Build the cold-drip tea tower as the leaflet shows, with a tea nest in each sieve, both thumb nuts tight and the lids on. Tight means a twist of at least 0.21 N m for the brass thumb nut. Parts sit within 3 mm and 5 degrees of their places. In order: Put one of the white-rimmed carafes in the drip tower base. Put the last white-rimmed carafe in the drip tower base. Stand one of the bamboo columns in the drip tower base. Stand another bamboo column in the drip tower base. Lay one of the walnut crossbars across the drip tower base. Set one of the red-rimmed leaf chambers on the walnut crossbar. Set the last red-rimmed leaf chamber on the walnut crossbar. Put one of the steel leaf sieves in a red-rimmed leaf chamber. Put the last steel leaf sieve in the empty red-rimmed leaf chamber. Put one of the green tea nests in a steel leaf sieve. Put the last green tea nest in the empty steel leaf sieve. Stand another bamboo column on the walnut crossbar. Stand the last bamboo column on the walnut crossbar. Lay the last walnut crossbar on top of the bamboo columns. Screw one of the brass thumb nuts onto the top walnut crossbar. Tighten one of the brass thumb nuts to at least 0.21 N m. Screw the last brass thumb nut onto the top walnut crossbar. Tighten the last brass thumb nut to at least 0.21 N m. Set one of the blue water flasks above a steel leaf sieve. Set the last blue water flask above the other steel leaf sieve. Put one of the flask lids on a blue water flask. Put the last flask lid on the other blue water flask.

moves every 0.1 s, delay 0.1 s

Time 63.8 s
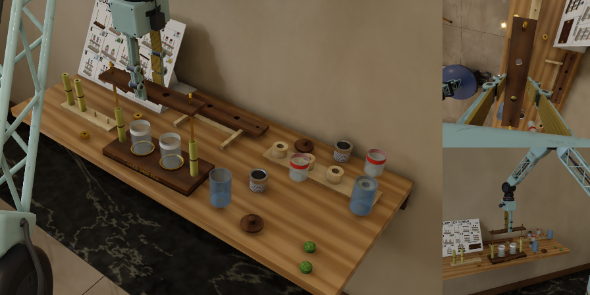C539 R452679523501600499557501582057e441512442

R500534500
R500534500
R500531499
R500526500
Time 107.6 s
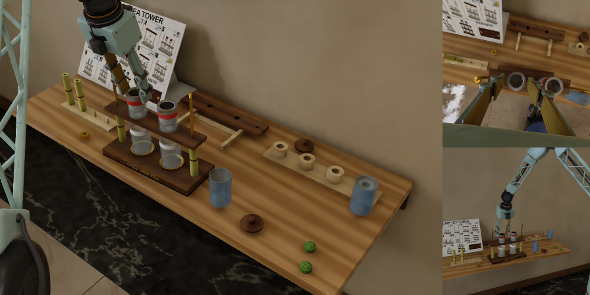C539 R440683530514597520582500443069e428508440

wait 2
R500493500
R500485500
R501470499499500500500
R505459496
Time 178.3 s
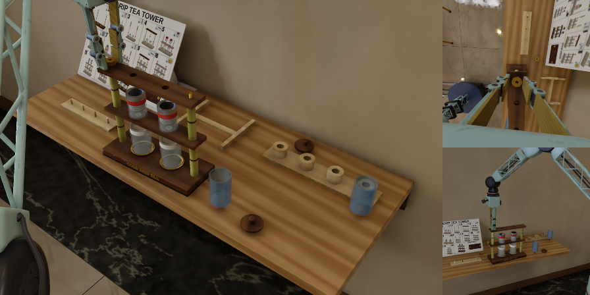C539 R424665542500600500562500579039e425513445

R500500500500460500500
R500500500500460500500
R500500500500460500500
R500499500500460500500
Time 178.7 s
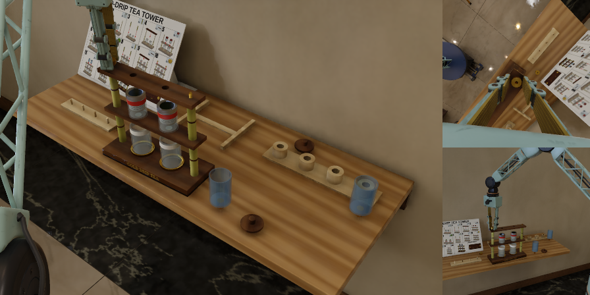C539 R424665542500600500504500600039e425513445

R500500500500460500500
R500500500500459500500
R500500500500460500500
R500500500500460500500
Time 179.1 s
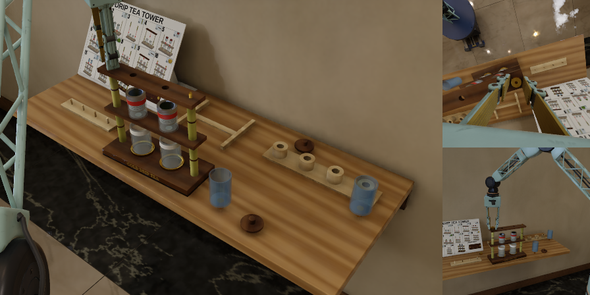C539 R424665542500600500446500584039e425513445

R500500500500466500500
R500500500500482500500
R500500500500495500500
hold
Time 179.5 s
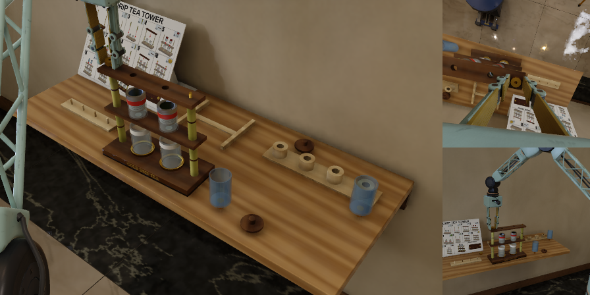C539 R424665542500600500414500550039e425513445

R500500500500501500479
hold
hold
hold
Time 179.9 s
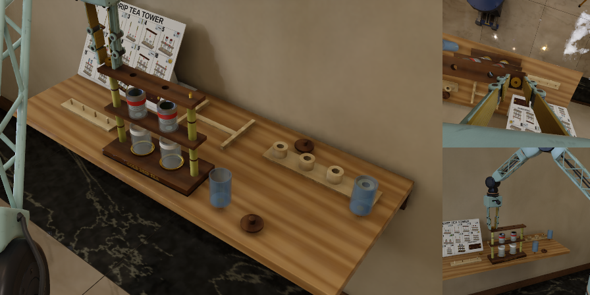C539 R424665542500600500414500551036e425513445

hold
hold
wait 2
R500500501500517500500
R500500501500534500500
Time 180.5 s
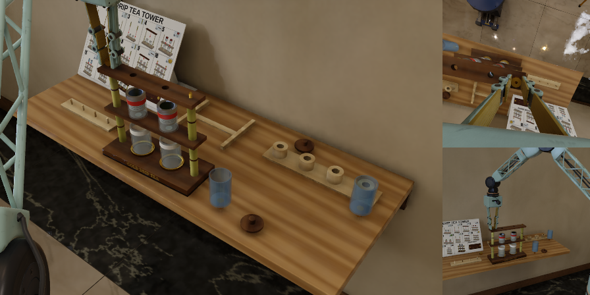C539 R424665542500600500414500551029e425513445

R500500500500540500500
R500500500501541500500
R500500500501541500500
R500500500500541500500
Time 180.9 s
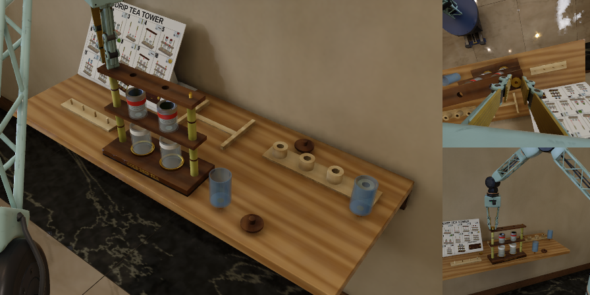C539 R424665542500600500454500589029e425513445

R500500500500540500500
R500500500500540500500
R500500499500541500500
R501500499500541500500
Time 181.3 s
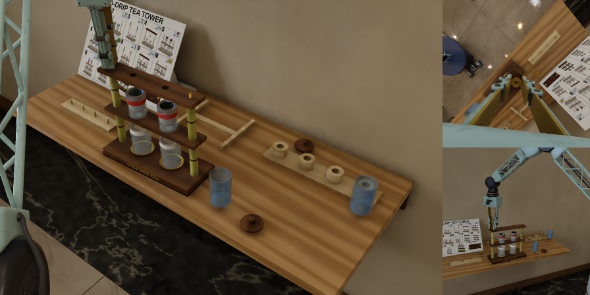C539 R423665542501600500513500599029e425514445

R501500499500540500500
R500500499500540500500
R500500498500541500500
R500500498500540500500
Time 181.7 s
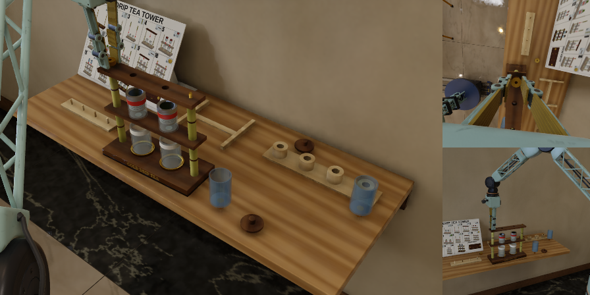C539 R424665542500600500568500573029e425514445

R500500498500540500500
R500500498500540500500
R500500498500541500500
R500500498499541500500
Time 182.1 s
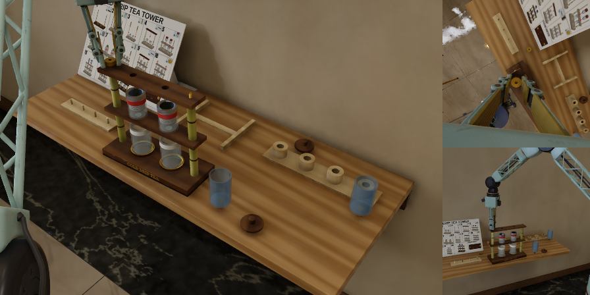C539 R424665542500600501598499521029e425513445

R499500498499540500500
R499500498499540500500
R499500498500541500500
R499500498500540500500
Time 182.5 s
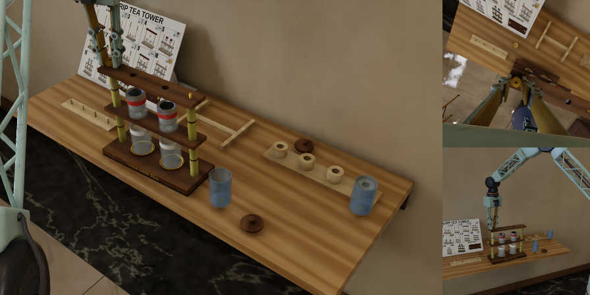C539 R424665542501600500592499460029e425514445

R499500498500540501500
R499500498500540501500
R498500498500540501500
R498500499500540500500
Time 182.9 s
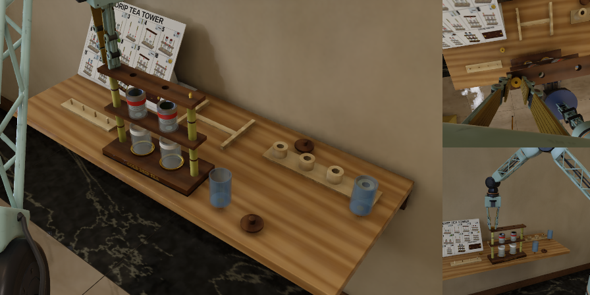C539 R424665542501600500552500414029e425513445

R498500499500541501500
R498500499500541501500
R498500499500540501500
R498500499500540500500
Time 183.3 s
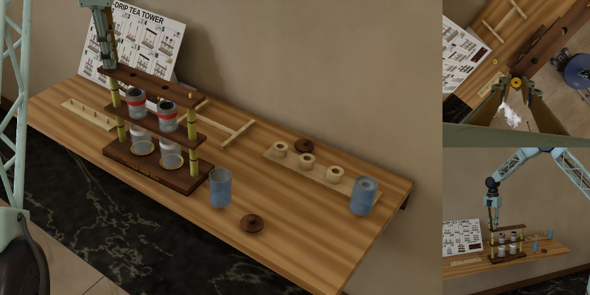C539 R424665542501600500492500400029e425514445

R498500500500540501500
R498500500501540501500
R498500500501541500500
R498500500500541500500
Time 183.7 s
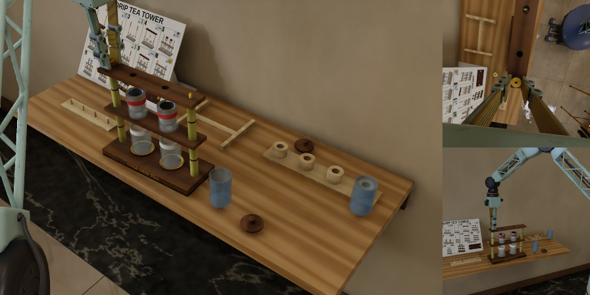C539 R424665542501600500437500423029e425514445

R498500500500540500500
R498500500501534501515
R499500500501518501510
R499500501500505500500
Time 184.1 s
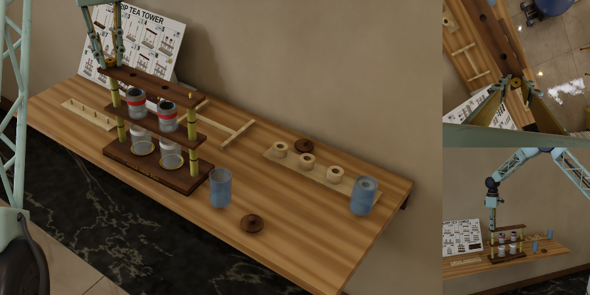C539 R424665542500600500403500474031e425514445

hold
R500500500
hold
hold
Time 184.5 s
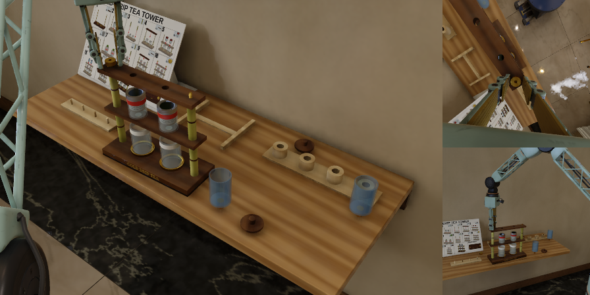C539 R424665542501600500403501475039e425514445

R500500500500483500500
R500500500500466500500
R500500500500459500500
R500500500500459500500
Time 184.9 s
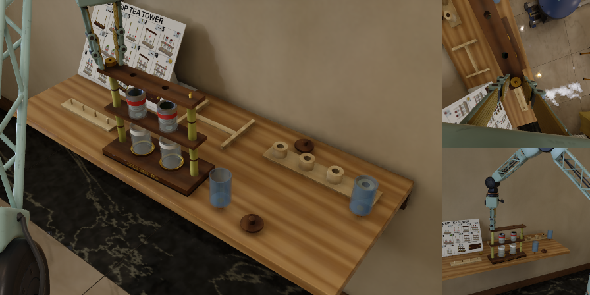C539 R424665542501600500416501445039e425514445

R500500500500459500500
R500500500500459500500
R500500500500460500500
R500500500499460500500
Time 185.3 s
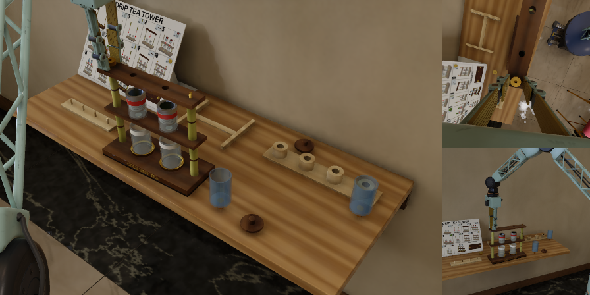C539 R424665542501600500457501410039e425513445

R500500501499460500500
R500500501500459500500
R500500499500460500500
R500499499500460500500
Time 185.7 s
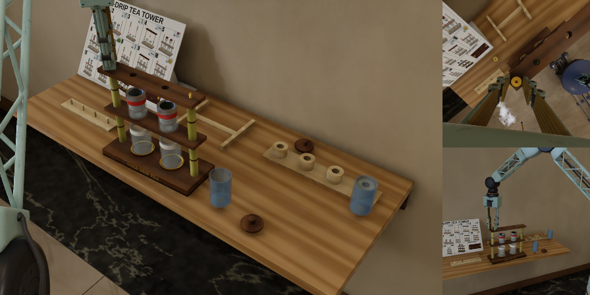C539 R424665542501600500517500402039e425514445

R500500500500460500500
R500500500500460500500
R500500500499460500500
R500500501499459500500
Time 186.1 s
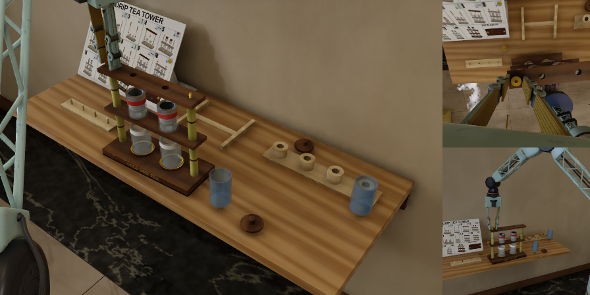C539 R424665542500600500571500429039e425513444

R500500501500459500500
R500500500500460500500
R500500499500460500500
R500500500500460500500
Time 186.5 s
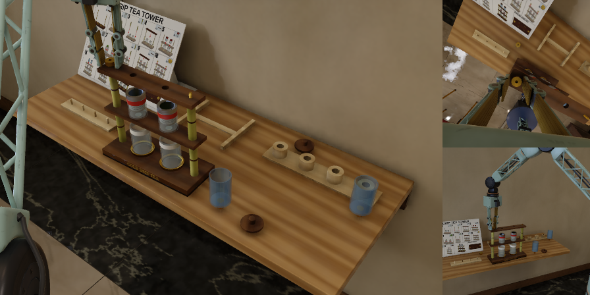C539 R424665542500600500600500491039e425514445

R500500500500460500500
R500500500500460500500
R500500500500460500500
R500500500500460500500
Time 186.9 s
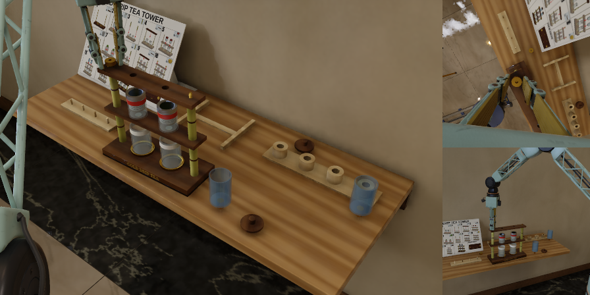C539 R424665542500600500590500543039e425513445

R500500500500459500500
R500500500500459500500
R500500500500460500500
R500500500500460499500
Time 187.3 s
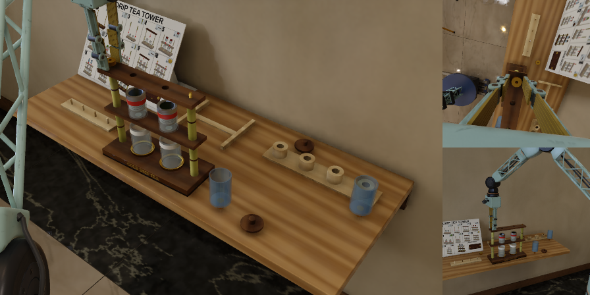C539 R424665542500600500548500588039e425513445

R500500500500460499500
R500500500500460500500
R500500500499460500500
R500500500499460500500
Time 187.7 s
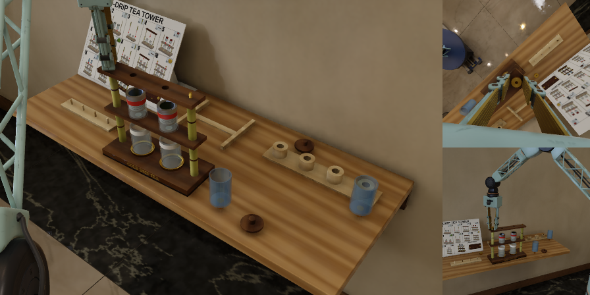C539 R424665542500600500482500598039e425514445

R500500500500459500500
R501500500500460500500
R500500500500460500500
R500500500500466500500
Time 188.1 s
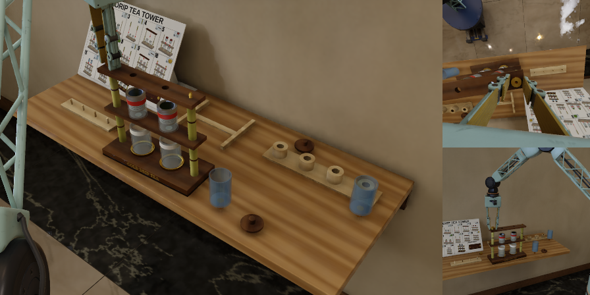C539 R424665542501600500434500575039e425514445

R500500499500482500500
R500500500
hold
R500500500500500500479
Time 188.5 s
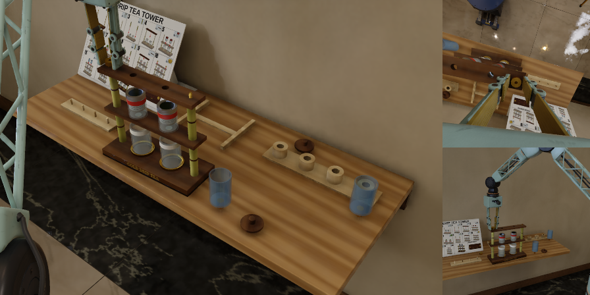C539 R424665542501600500414500550039e425513445

R500500500500500500500
hold
hold
hold
hold
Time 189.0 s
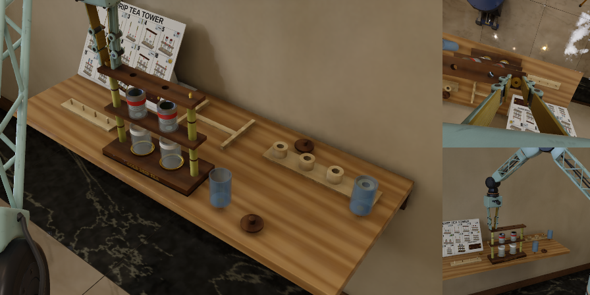C539 R424665542500600500414500550029e425513445

hold
hold
R500500500500517500500
R500500500500534500500
R500500500500541500500
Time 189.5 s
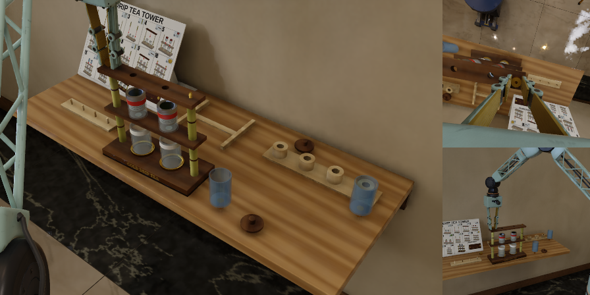C539 R424665542501600500424500565029e425514445

R500500500500541500500
R500500500500540500500
R500500500500540500500
R500500500501540500500
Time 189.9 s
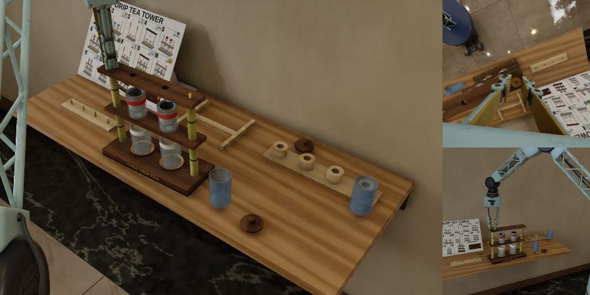C539 R424665542500600500475500597029e425514445

R500500499501540500500
R500500499500541500500
R500500499500541500500
R500500499500540500500
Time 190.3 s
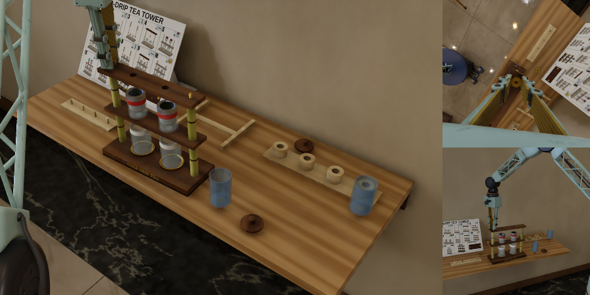C539 R424665542500600500529500596029e425514445

R500500499500540500500
R500500499500540500500
R500500499500541500500
R500500498500541500500
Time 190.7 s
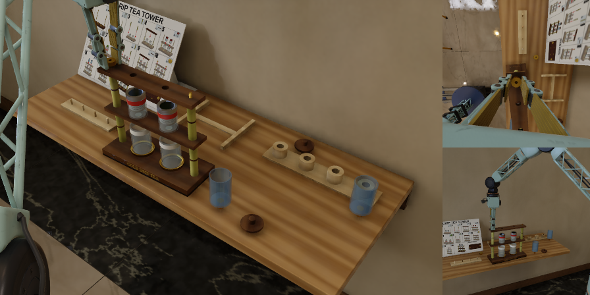C539 R424665542500600500579500562029e425514445

R500500498500540500500
R500500498500540500500
R499500498500540500500
R499500498500540500500
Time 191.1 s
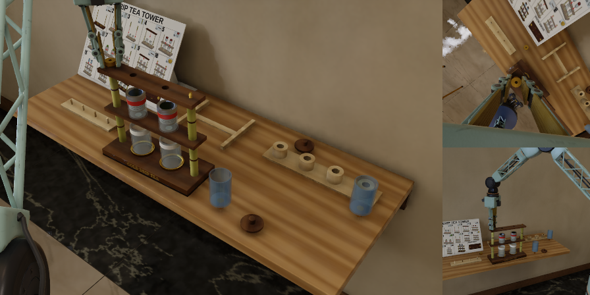C539 R424665542500600500600500497029e425514445

R499500498500541500500
R499500498499541500500
R499500499499540501500
R499500499500540501500
